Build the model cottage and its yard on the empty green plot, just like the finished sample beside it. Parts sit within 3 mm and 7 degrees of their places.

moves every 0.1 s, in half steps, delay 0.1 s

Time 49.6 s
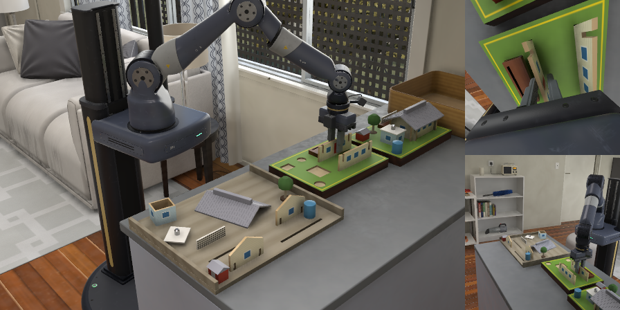C526 R577689646499600500563500422022e511578654

R498494500
R498490500
R498476500
R498458500
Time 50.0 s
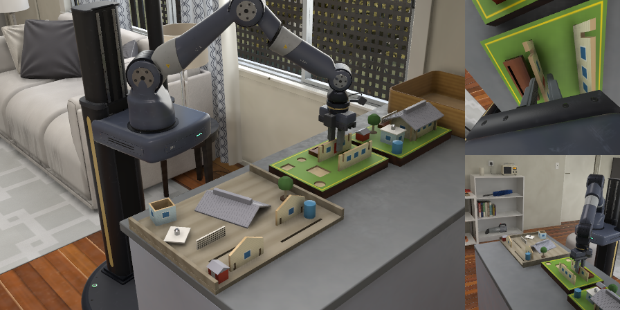C526 R577687646499600500563500422022e510577654

R491440491
R483432474
R472440450
R459468430
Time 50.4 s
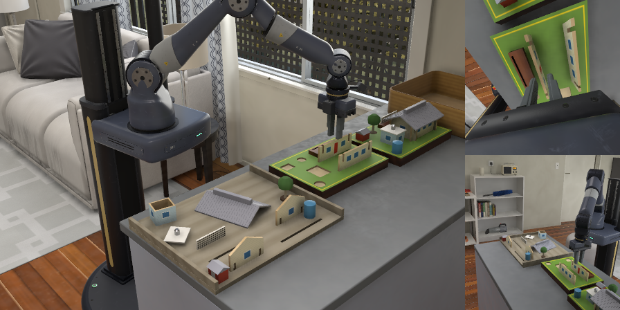C526 R574674640500600500563500422022e504569651

R453488417
R452494411500498500500
R452494411
R451494413
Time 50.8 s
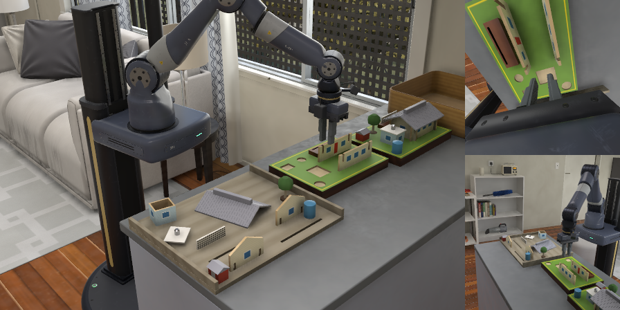C526 R564672621500600500564500423022e498565642

R449496412
R451498413
R451500413500498500500
R450500410
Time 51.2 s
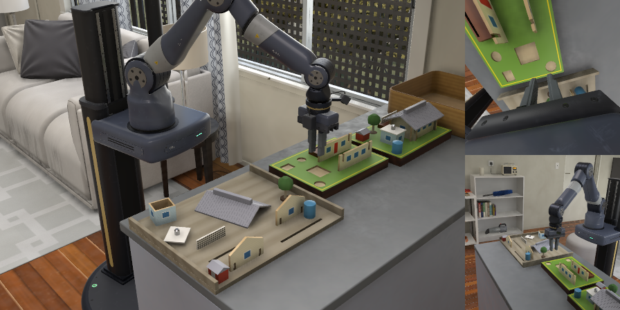C526 R554672602500600500564500423022e493564632

R450500410
R451502413
R451506413
R453508415
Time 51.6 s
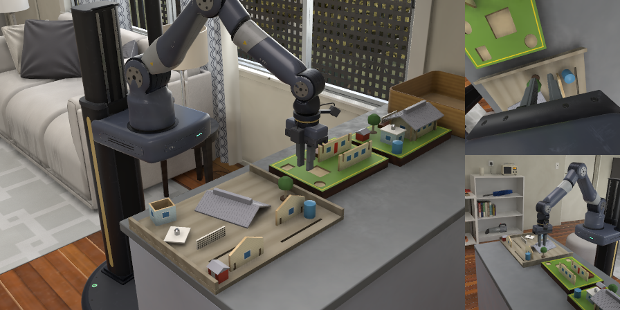C526 R544673582500600501565501424022e488565622

R456510421498498500500
R462512434
R472512452
R478514467
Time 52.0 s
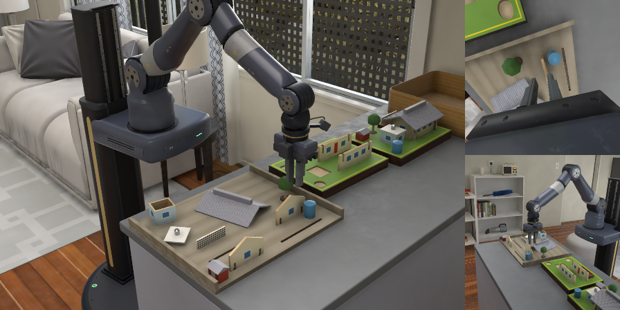C526 R536675567500600500565500424022e485568614

R487508480
R495502491
hold
hold
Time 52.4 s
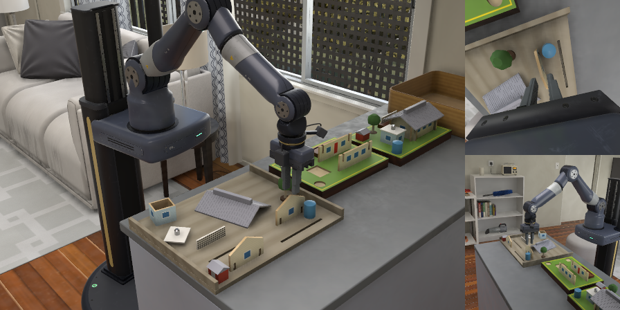C526 R535677564500600500565500424022e485570612

hold
R498498502
hold
R497498504
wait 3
R498514500
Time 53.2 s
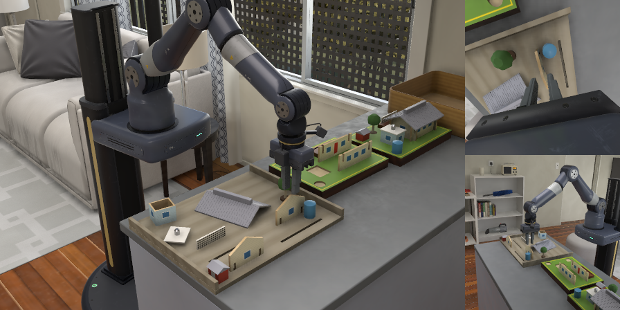C526 R535677565500600500565500424022e485569613

R500530500
R498538502
R498538502
R498536502
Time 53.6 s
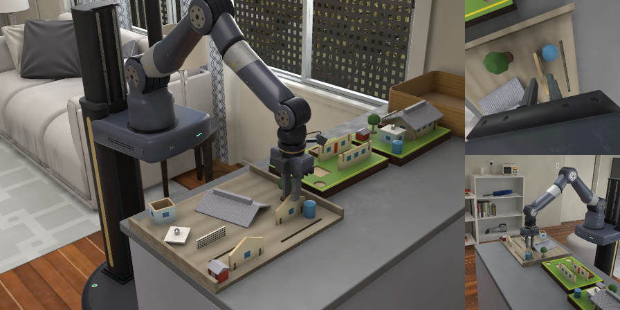C526 R535685565499600500565500424022e487573611

R500528500
R498518500
R498512502
R498506502
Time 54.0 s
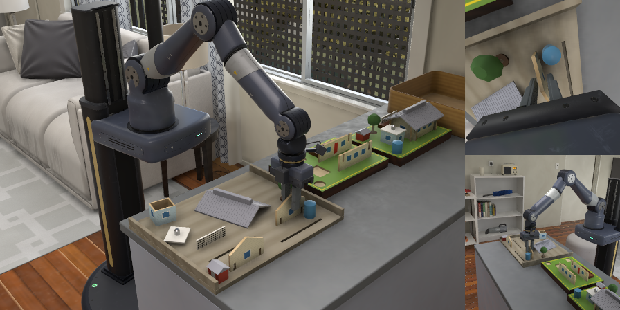C526 R535690565500600500565500424022e488576609

hold
hold
R498498500500500500478
hold
hold
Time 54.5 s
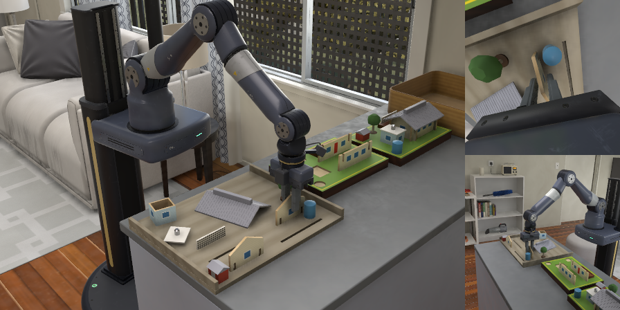C526 R535690565499600500565500424012e488576609

hold
hold
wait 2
R500496502
R500490502
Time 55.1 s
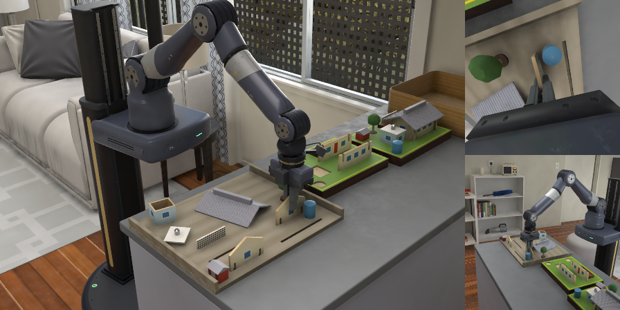C526 R535690565499600500565500424005e488576609

R498482500
R498476500
R498460502
R498442502
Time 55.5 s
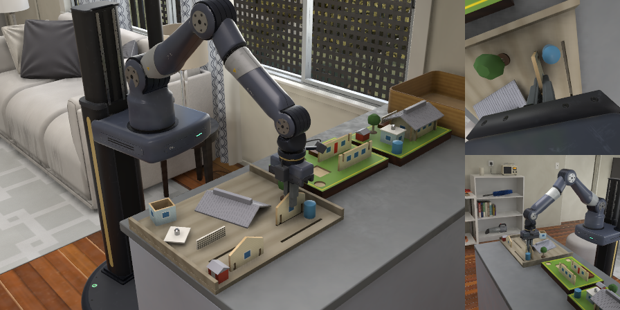C526 R535686565500600500565500424005e487573611

R500420502500502498500
R503408506500506500500
R520420529500518500500
R541444556502532500500
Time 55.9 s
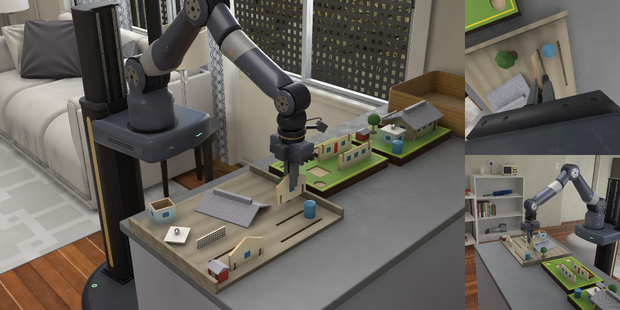C526 R536668566500600499562500422005e483565617

R554470576502540500500
R559488583500544500500
R561496587500548500500
R563496587500550500500
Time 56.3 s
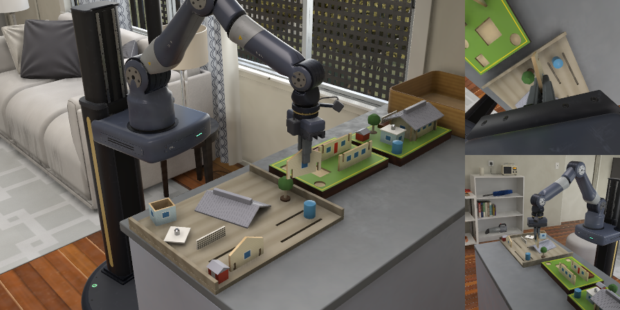C526 R548663583500600500535500406005e488563626

R563498587500552498500
R561498587500554498500
R561498587500556500500
R561500587500556500500
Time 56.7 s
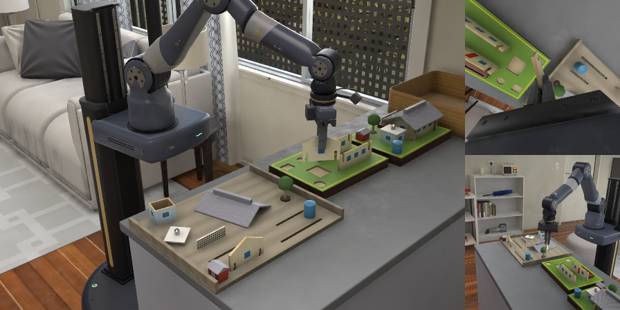C526 R562663602500600500496500400005e495565635

R561500585500554498500
R559502583502552498500
R561502585502552498500
R563504587500550500500
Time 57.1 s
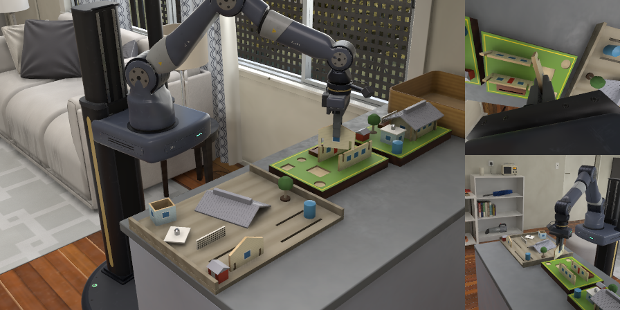C526 R576663621500600500456500410005e503570644

R559506583500546500500
R557510582500542498500
R549512571500534498500
R541512558500526498500
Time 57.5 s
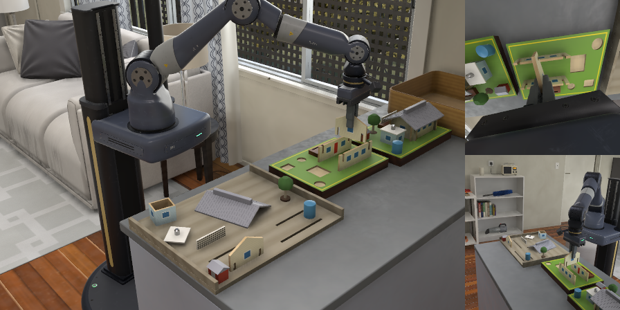C526 R589665640500600500429500430005e511579652

R529512540500516498500
R519512527
R508506515
R501500504500500500500
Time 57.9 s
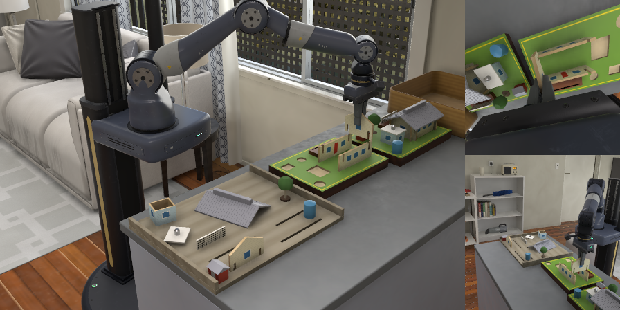C526 R595669648500600500422500437005e515584655

hold
hold
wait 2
R496496497
hold
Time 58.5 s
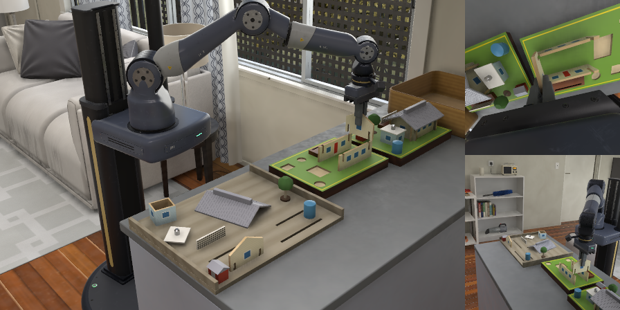C526 R595669648500600500422500437005e515585655

hold
hold
R496502499
R496506499
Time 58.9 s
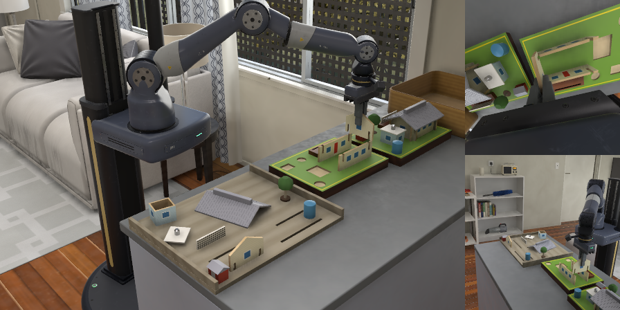C526 R595669648500600500422500437005e515584655

R496508497502500500500
R496508499
R498508500
R498508500
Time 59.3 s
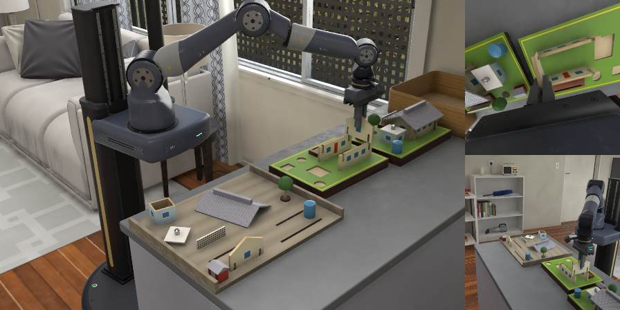C526 R595671648500600500422500437005e515586655

R498508500
R496510499
R498510500
R498508500
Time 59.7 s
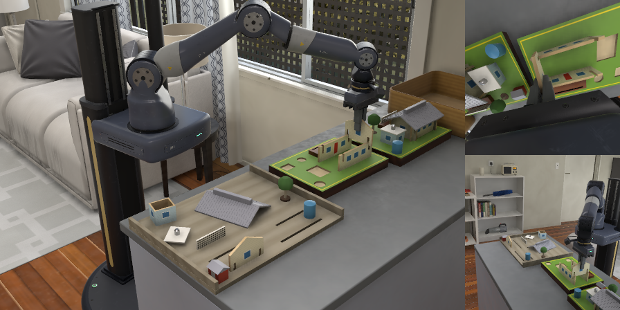C526 R595674648500600500422500437005e516587655

R498508500
R496510499
R496510499
R498508500
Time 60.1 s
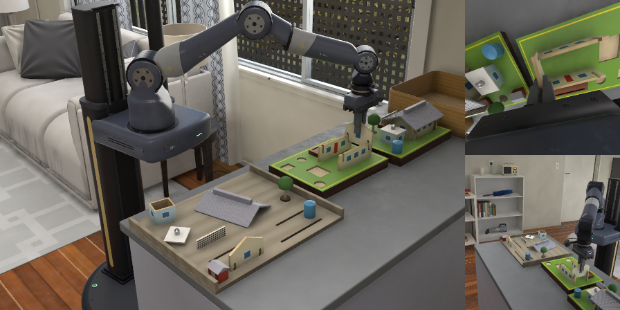C526 R595676648500600500422500437005e516588654

R498508500
R498508500
R498508500
R498508500
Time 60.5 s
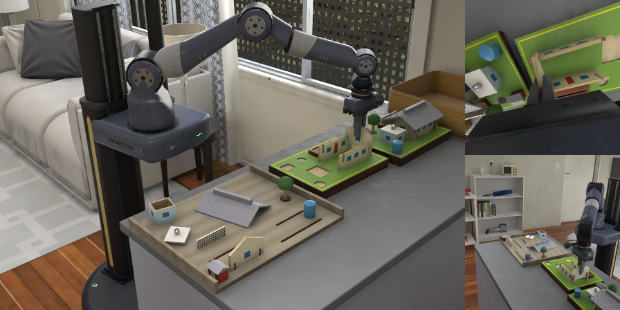C526 R595679648500600500422500437005e517589654

R496510501
R496510501
R498508500
R498508500
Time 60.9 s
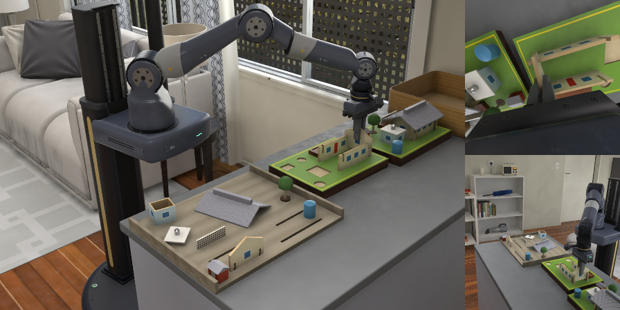C526 R595681648500600500422500437005e517590654

R498510500
R498508500
R498508500
R496508499
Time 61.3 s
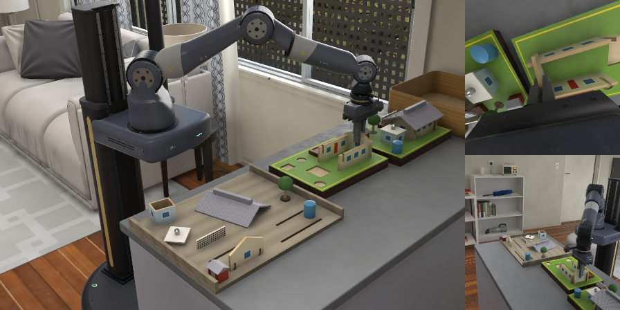C526 R595683648500600500422500437005e518591654

hold
R498498500
hold
hold
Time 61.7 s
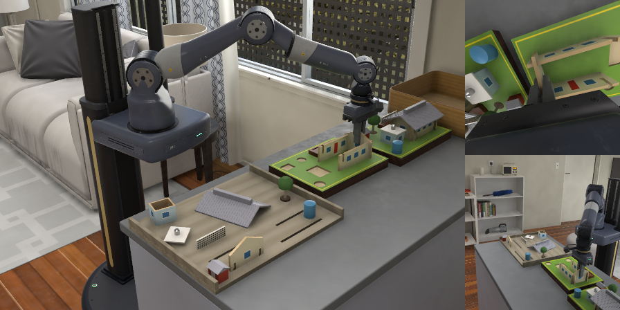C526 R595684648500600500422500437005e518591654

hold
hold
hold
R496498499500500500517
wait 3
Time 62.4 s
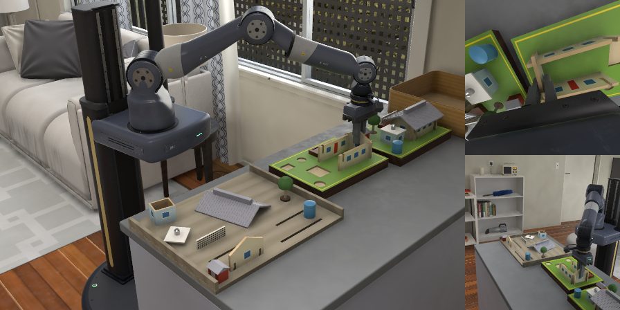C526 R595684648500600500422500437019e518591654

hold
R498492500
R498486500
R498468500
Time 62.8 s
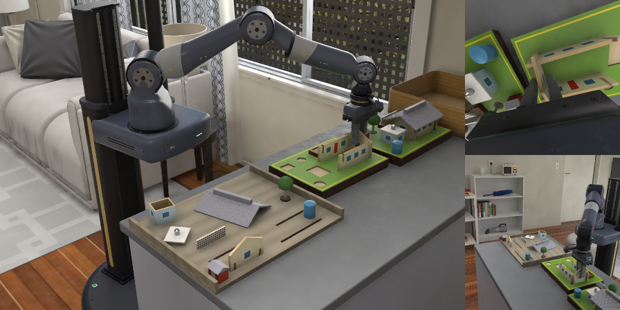C526 R595683648500600500422500437022e518591654

R496448499
R488432486500506500500
R474428466500514500500
R457448442500520500500
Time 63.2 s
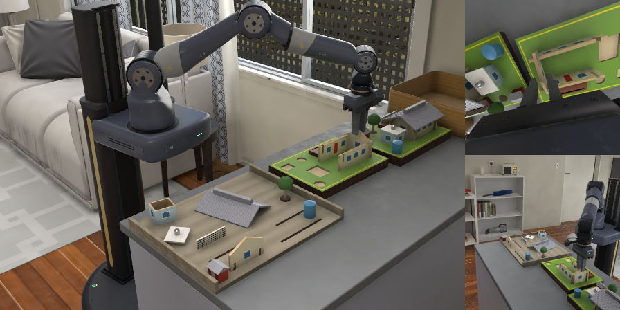C526 R594671646500600500420500440022e513582653

R441478425500522502500
R435494415500526502500
R435496413500528500500
R435498413500528500500
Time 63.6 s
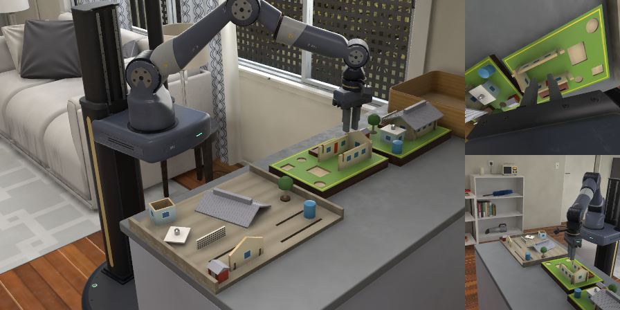C526 R582667629499600500411500455022e506573644

R435498413500530500500
R435498414498532500500
R435496414498532500500
R435496414500532500500
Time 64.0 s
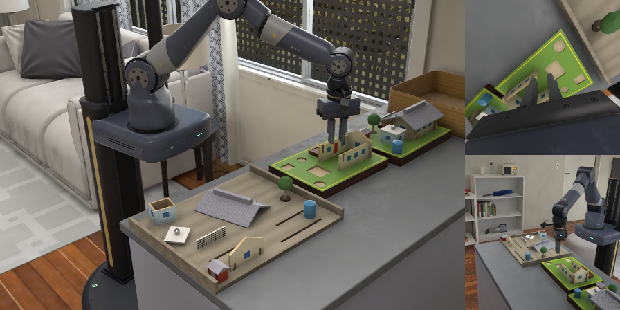C526 R568667610500600500403500477022e498567635

R435498413500534500500
R437498415500534500500
R435498413500534502500
R433500412500534502500
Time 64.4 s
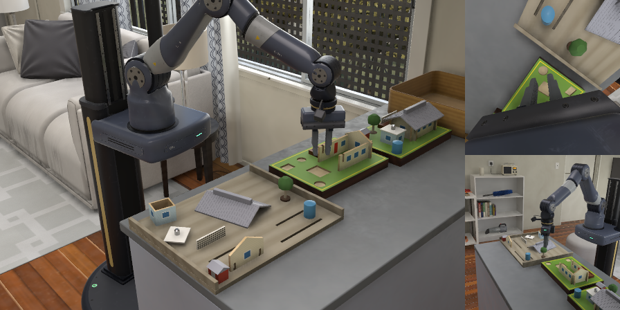C526 R554666590500600501400500503022e491565626

R437502417498534500500
R437502415498534500500
R437502415500534500500
R437502415500534500500
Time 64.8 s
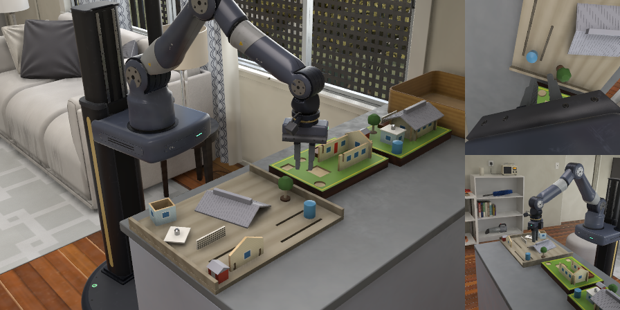C526 R541667571500600501404500529022e485566616

R435502415498532500500
R437502415498530500500
R437504415500530502500
R437504417500530502500
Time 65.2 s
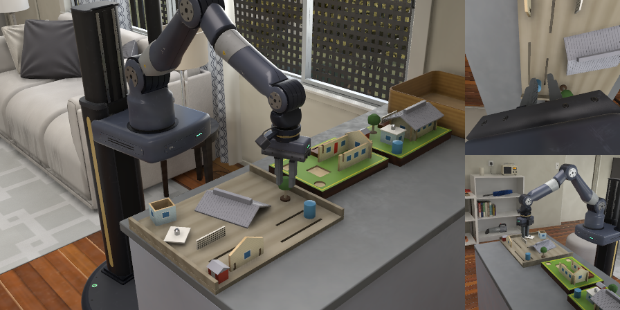C526 R527668551500600501414500552022e479570606

R435506414498530500500
R437508417498526500500
R440514419500524500500
R445520428500520500500
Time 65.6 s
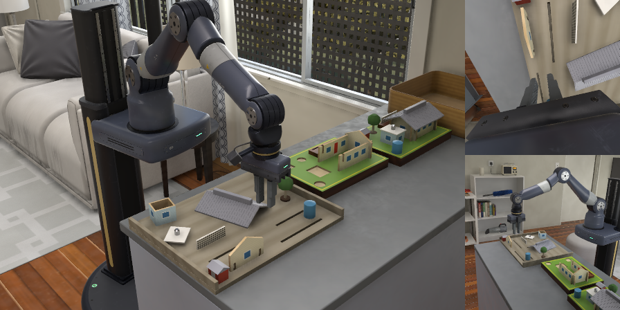C526 R514670532500600500427499569022e473578596

R455524442500516500500
R469524460498510500500
R477522473
R488512486
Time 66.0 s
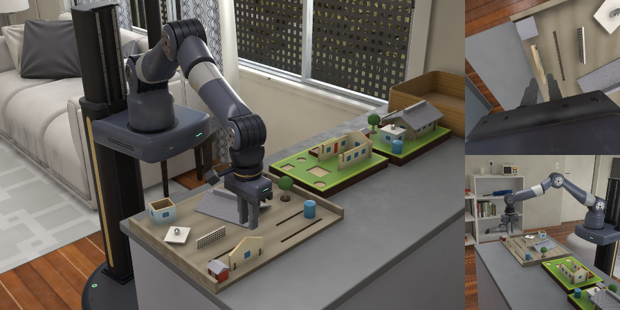C526 R505675520500600501435500576022e469585589

hold
R500498502
hold
hold
hold
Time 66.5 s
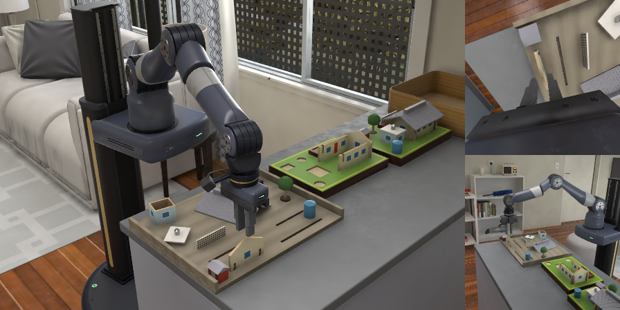C526 R504676519500600500435500576022e469586589

hold
R501500504
hold
R500498502
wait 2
R498514500
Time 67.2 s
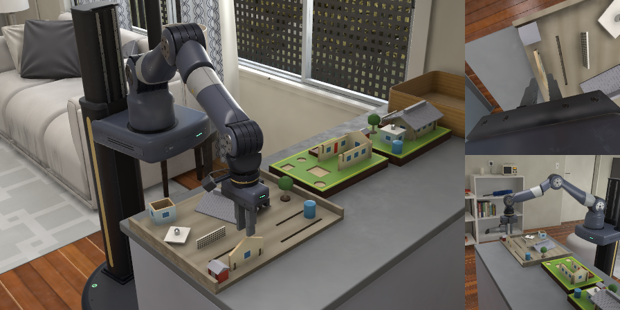C526 R505677519500600500435500576022e470586589

R498530498
R498538498
R498538502
R498534502
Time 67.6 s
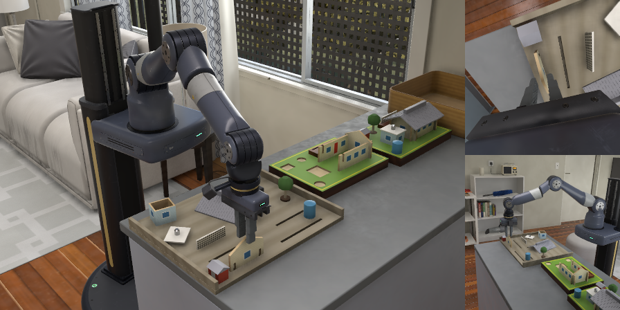C526 R504683519500600500435500576022e470590587

R500530502
R500520502
R500514502
R498506502
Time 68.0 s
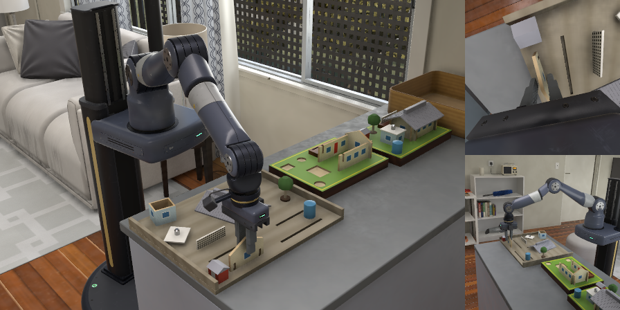C526 R504689519500600500435500576022e471593586

hold
hold
hold
R500498502500500500478
hold
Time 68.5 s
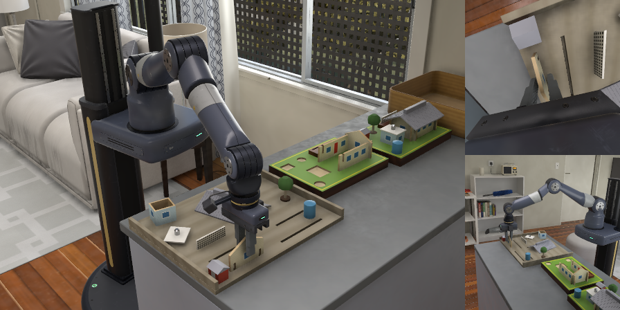C526 R504690519500600500435500576022e471593586

hold
hold
hold
hold
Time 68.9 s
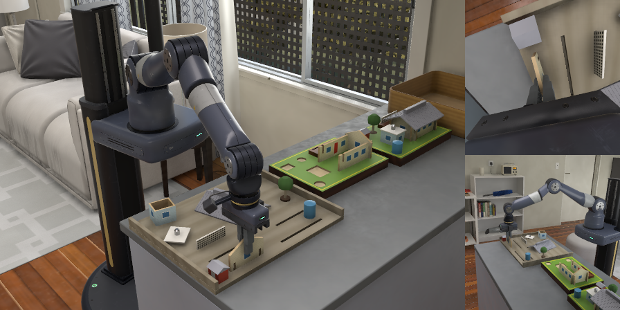C526 R504690519500600500435500576005e471593586

hold
R500496500
R500490500
R498482502
R498474502
R500460502498498500500
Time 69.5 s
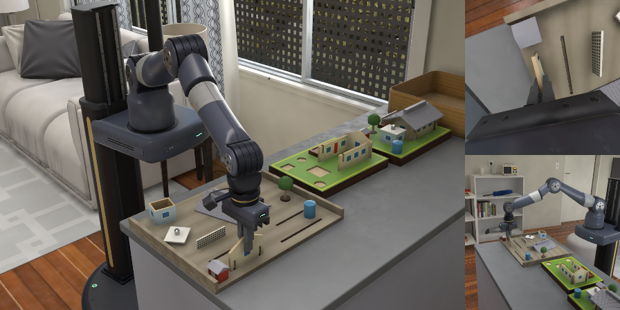C526 R504687519500600500435500576005e470591587

R501442504500496500500
R508422517500486500500
R518414531500478500500
R533426555500472500500
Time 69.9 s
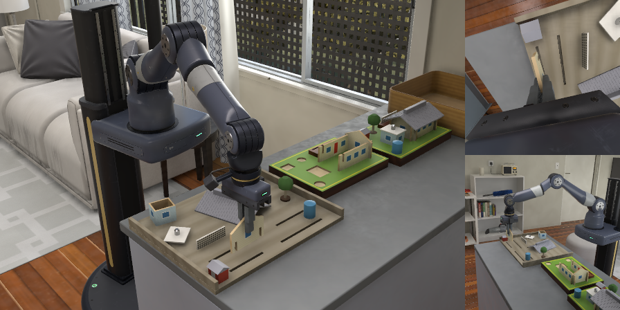C526 R507671522500600500428500569005e470581592

R545448573500470500500
R553468588500466500500
R554486590502466500500
R556494592502464500500
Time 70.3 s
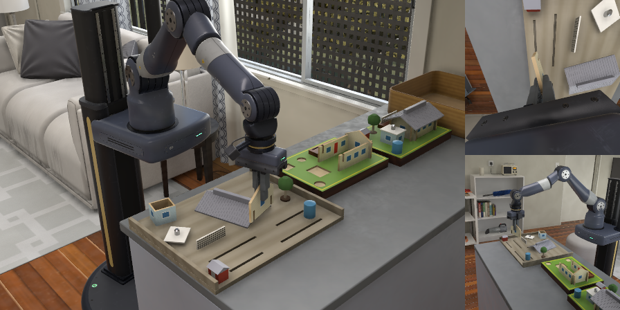C526 R518664540500600500413500549005e474570603

R553496588500464500500
R553494588500464498500
R551494586500464498500
R551496586500462500500
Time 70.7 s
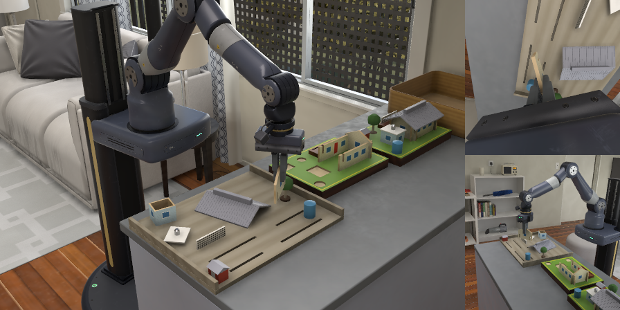C526 R529663560500600499403500523005e479563614

R551498584502462500500
R551498586502462500500
R550498581500464500500
R551500586500464498500
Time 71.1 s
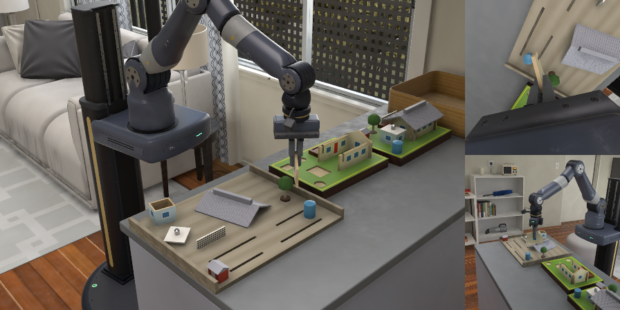C526 R541663578500600500400500494005e484561623

R551500586502464498500
R553500588500464500500
R554500590500464500500
R556502592500464500500
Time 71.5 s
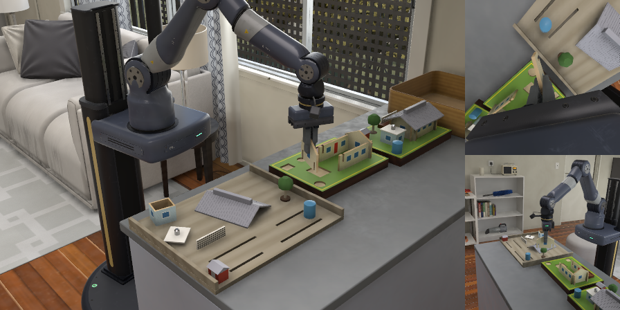C526 R553663598500600500406500466005e489561632

R554502590502466498500
R554506590502468498500
R551508586500472500500
R544510577500476500500
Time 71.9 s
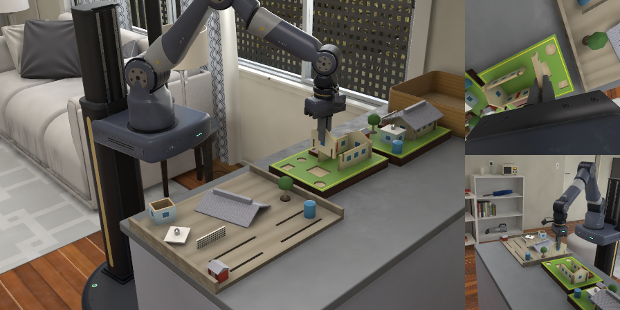C526 R565665618500600500417500444005e496563641

R538512564500482498500
R528512546500490498500
R516512530500496500500
R506506515
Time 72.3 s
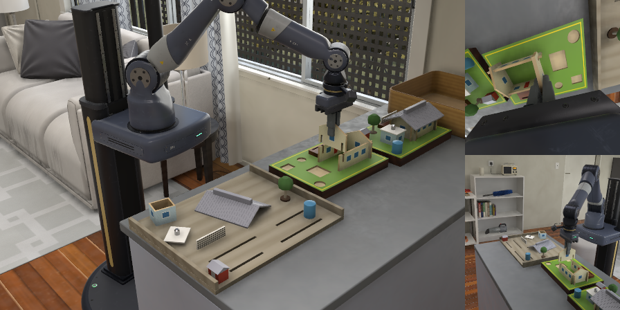C526 R572668629500600500422500437005e501567646

hold
hold
hold
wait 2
R494498497
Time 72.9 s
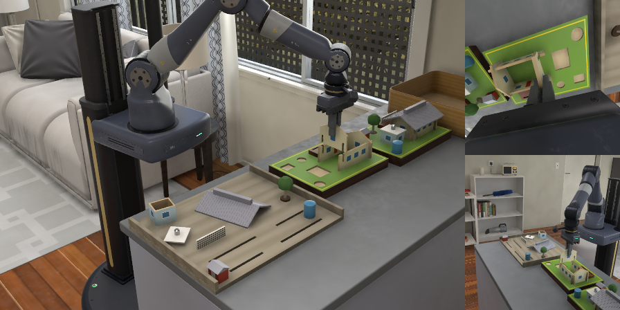C526 R572668629500600500422500437005e501567646

hold
hold
hold
R498500500
R498504500
